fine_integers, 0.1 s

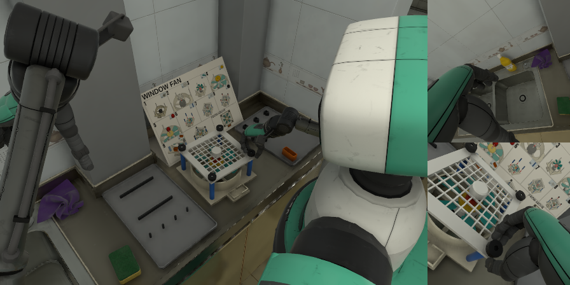R 336 -420 910, 0 0 -100, 97 -26 0, 28, tips 16 24 125, 24 68 125, 6 66 125, -9 41 58, -21 41 51. L 423 172 1387, 0 0 -100, -100 0 0, 96, tips 15 12 123, 21 -106 124, 4 -106 125, -13 -107 122, -28 -104 102. Base. Camera 59 356 1719, 35 -64 -69, -87 -49 1
33623,-41977,91022,24895,19105,17,2836,1550,2363,12465,2356,6793,12515,559,6605,12470,-915,4073,5755,-2143,4087,5127,42272,17191,138744,22210,-22205,24,9600,1508,1203,12307,2108,-10569,12422,399,-10623,12529,-1252,-10688,12155,-2813,-10439,10221,0,0,0

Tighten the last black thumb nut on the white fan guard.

33698,-41848,90992,19799,24453,87,3001,1565,2358,12462,2356,6893,12515,559,6905,12470,-1015,3973,6155,-2143,3987,5427,42377,17240,138697,22209,-22199,12,9600,1508,1203,12308,2108,-10569,12422,399,-10623,12529,-1252,-10688,12155,-2813,-10439,10221,-5,-2,3
